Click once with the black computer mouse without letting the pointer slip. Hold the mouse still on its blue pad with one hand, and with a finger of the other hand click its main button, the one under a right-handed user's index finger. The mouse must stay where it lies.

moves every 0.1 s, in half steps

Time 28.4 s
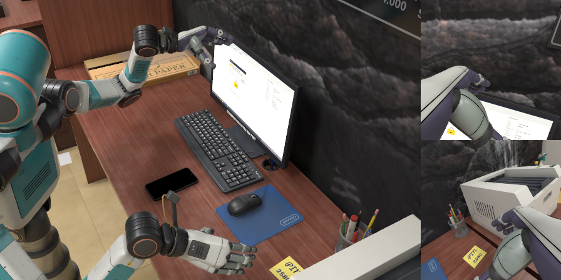C539 R507701411545566561582496443093t515490622i521603619m504605623r487605619l472601598e407729380 L506652546581549469450531419093t515510622i521397619m504395623r487394619l472399598e421704578

hold
Lt507496501i500497499m500499500
Lt534477501i501491496m500490498r500496499
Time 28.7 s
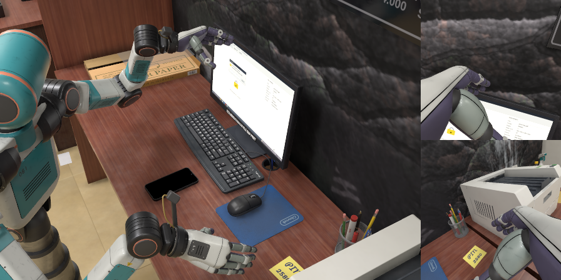C539 R507701411545566561582496443093t515490622i521603619m504605623r487605619l472601598e407729380 L506652546581549469450531419093t516509622i521396619m504395623r487394619l472399598e421704578

Lt556447489i503477487m500481494r498486493l497496497
Lt552421469i505470479m500465482r497476485l494491493
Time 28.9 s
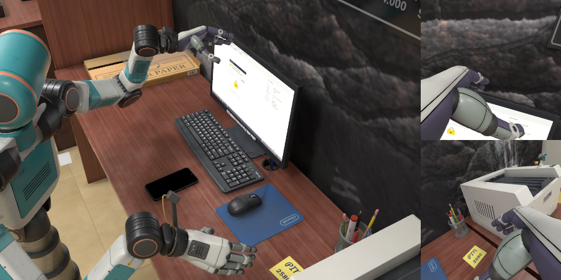C539 R507701411545566561582496443093t515490622i521603619m504605623r487605619l472601598e407729380 L506652546581549469450531419089t547490623i522387615m504386621r487390618l471398598e421704578

Lt517412454i504473478m500469481r496470477l491485487
Lt487432459r497478480l491485485
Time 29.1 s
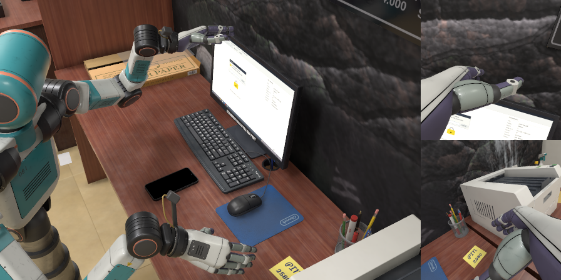C539 R507701411545566561582496443093t515490622i521603619m504605623r487605619l472601598e407729380 L506652546581549469450531419055t579435597i526366600m504363609r485371606l466390592e421704578

Lt481464478i501497497m501491492r498493493l495494493
Lt488488494i499505505r499498498l498498498
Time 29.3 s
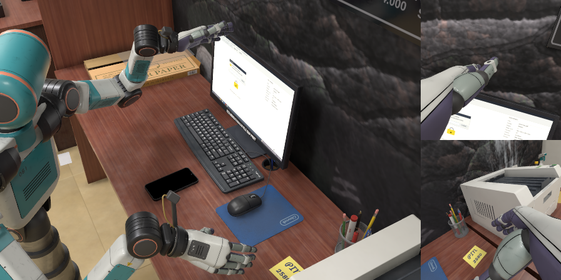C539 R507701411545566561582496443093t515490622i521603619m504605623r487605619l472601598e407729380 L506652546581549469450531419028t564401576i526361594m504355602r483361596l461382584e421704578

Lt496506506i493527521m500517513r500506506l500502502
Lt491521512i491556527m499565521r502545521l501515511
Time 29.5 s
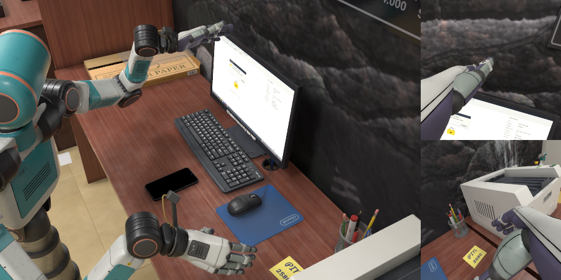C539 R507701411545566561582496443093t515490622i521603619m504605623r487605619l472601598e407729380 L506652546581549469450531419022t560400577i524369602m505357604r483363598l461383585e421704578

Lt480535511i493575519m500596500r506589508l509556516
Lt469544500i497560506m502588472r508595477l516577496
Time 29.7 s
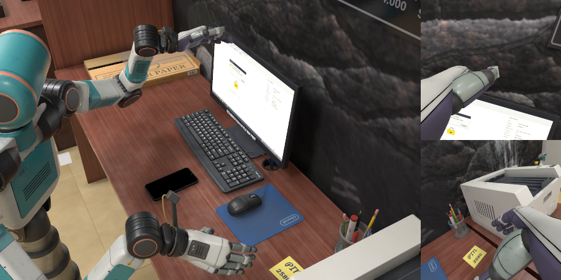C539 R507701411545566561582496443093t515490622i521603619m504605623r487605619l472601598e407729380 L506652546581549469450531419000t551417588i517412623m500413623r485404618l463400597e421704578

Lt472536493i500533498l517567476
Lt482523495m503514483r503524473l513533475
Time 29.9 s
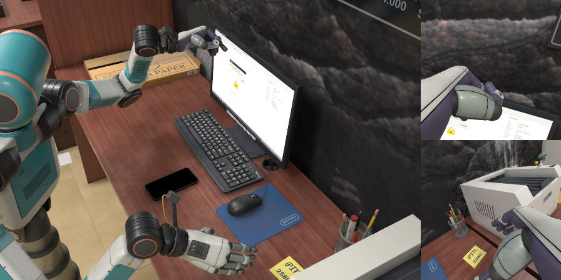C539 R507701411545566561582496443093t515490622i521603619m504605623r487605619l472601598e407729380 L506652546581549469450531419000t531443584i517443621m506459595r490462592l473458590e421704578

Lt491509496i500503499m500505492l507508486
Lt497503499m500502496r500503493l502503493
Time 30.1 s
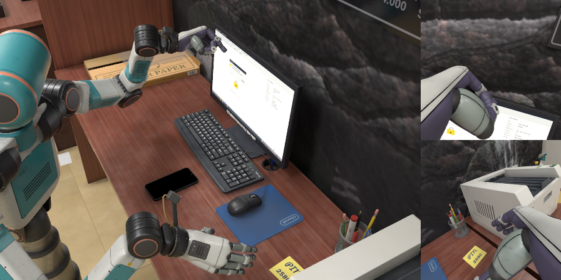C539 R508702411545566561582496443093t515490622i521603619m504605623r487605619l472601598e408729380 L506652546581549469450531419000t524452582i517445621m506462591r491467584l479466577e422704578

Lt497503498i501505499l501502494
Ri501500500r500493502l500498501 Li500503499
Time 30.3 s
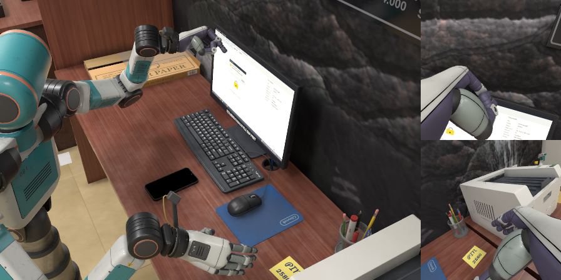C539 R508702410545566561582496443093t515490622i521603619m504605623r487605619l472601598e407729380 L506652546581549468450531419000t523453581i517447620m506463588r491468580l480468573e422704578

Ri502500500m501500500r500464501l501481507 Li500503499
R500500502m502500500r501442485l504457503 L498500502i500502499
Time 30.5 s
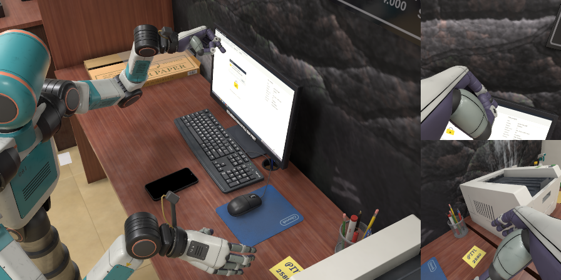C539 R507701410545566561582496443093t515490622i522603619m504605623r487595622l472597601e407729380 L506652546581549468450531419000t522455580i517449620m506464587r491469578l480468571e422704578

R500500502m502500500r503438464l509439482
R500498502i501500500r504460461l509451468 L498498502i500501500
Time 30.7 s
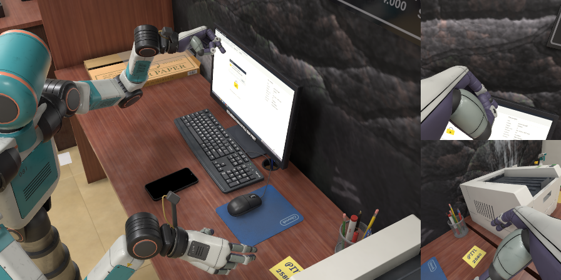C539 R508702410545566561582496443093t515490622i523603619m506605623r488549608l475560603e407729380 L506652546581549469450531419000t521455580i518450619m506464587r491469578l480468571e422704578

Rr503483471l507473470 Li500502499
Rr501497489l503492483 Li500501500
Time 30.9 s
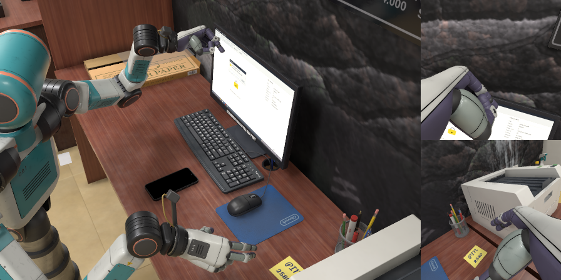C539 R507701411545566561583496444093t515490622i524603619m506605623r491533584l480535578e407729380 L505652547582549469450531419000t521455580i518451619m506464587r491469578l480468571e421704578

R499500496r500499494 L502500496i500499500
R499502508500502500500t500504500i500497501m500496500r500499497l501499497 L504510488502504498500
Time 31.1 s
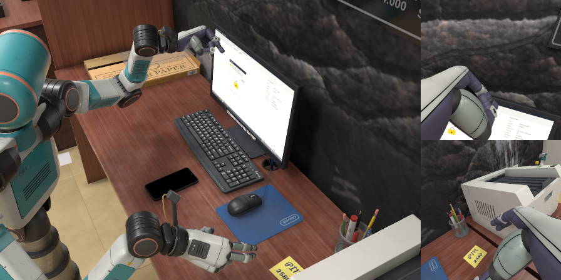C539 R507701411545566561582496443093t515490622i524603619m506605623r491533581l481533572e407729380 L506652546581549469450531419000t521455580i518451619m506464587r491469578l480468571e421704578

R498508528500504500500t500507500i500494502m500493500 L507526477508510499500
R500516550500508500500t500510500i500491503m500490500e501510520 L515548466514518498500
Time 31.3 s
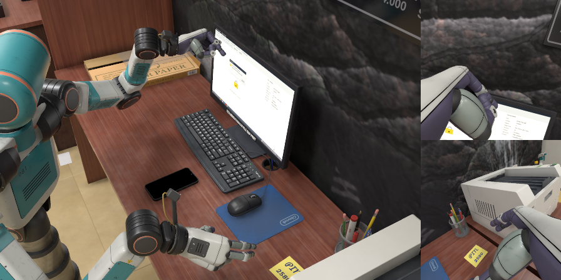C539 R507702414546566560582496442093t515494622i524601620m506602623r491532579l481532571e407730382 L506655544581549467448534422000t521455580i518450619m506464587r491469578l480468571e420706577

R500522566502510500500i500492502m500495500e502508516 L518566454518526498500
R498528576502512500500i500497501m500495500e502504514 L519580448521530497500
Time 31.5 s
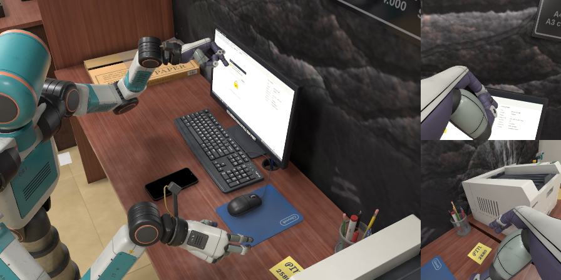C539 R507705420548565559579497439081t515499622i524595622m506596623r491532579l481532571e408731384 L509662539577551463441539430000t521455580i518450619m506464587r491469578l480468571e417711576

R495530582502512500500t500504500i500497501m500496500e507496505 L519586448523530497500
R494532582500512500500t500508500i500497501m500494500r500500498l501500499e511494505 L516590452523530497500
